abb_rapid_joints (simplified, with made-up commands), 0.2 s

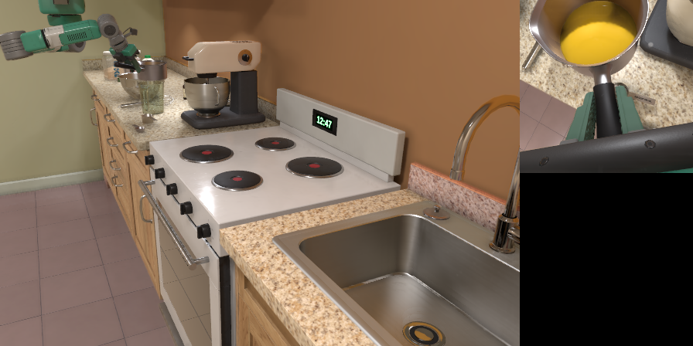R joints 34 89 -77 125 -60 74 -42, 253 263 1152, -39 42 -82, 73 68 0, 25. Torso joints 269. Base. Camera 2280 113 1441, -88 31 -36, 33 94 1
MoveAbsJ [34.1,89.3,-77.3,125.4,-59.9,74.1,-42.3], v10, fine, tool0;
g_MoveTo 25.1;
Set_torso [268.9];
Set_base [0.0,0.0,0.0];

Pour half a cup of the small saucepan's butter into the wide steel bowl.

MoveAbsJ [34.4,88.8,-77.2,125.4,-59.5,73.9,-42.7], v500, fine, tool0;
g_MoveTo 0.0;
Set_base [-60.2,-6.9,7.0];
